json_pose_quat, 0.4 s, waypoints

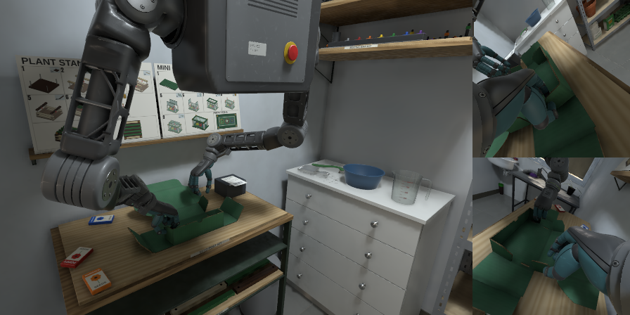R 373 -117 984, -20 1 -98, 3 100 1, 25, tips 15 28 124, 21 68 125, 4 68 125, -12 68 122. L 273 101 917, 8 0 -100, 2 100 0, 0, tips 19 -37 106, 19 -51 108, 7 -45 63, -10 -43 56. Base. Camera -505 443 1446, 73 -62 -29, -64 -77 2
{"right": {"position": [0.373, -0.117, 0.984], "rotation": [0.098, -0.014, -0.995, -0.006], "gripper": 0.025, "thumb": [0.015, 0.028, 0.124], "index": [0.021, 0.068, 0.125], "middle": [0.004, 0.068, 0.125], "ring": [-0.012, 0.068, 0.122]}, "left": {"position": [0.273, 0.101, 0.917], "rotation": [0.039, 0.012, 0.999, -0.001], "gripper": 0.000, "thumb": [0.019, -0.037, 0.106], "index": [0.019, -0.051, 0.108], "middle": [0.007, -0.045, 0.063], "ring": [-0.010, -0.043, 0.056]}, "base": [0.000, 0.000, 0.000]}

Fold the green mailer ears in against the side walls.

{"right": {"position": [0.374, -0.117, 0.983], "rotation": [0.100, -0.014, -0.995, -0.002], "gripper": 0.026, "thumb": [0.015, 0.026, 0.124], "middle": [0.004, 0.067, 0.125], "ring": [-0.012, 0.069, 0.122]}, "left": {"position": [0.271, 0.102, 0.912], "rotation": [0.038, 0.012, 0.999, 0.000], "thumb": [0.021, -0.056, 0.094], "index": [0.023, -0.032, 0.093], "ring": [-0.010, -0.044, 0.056]}}
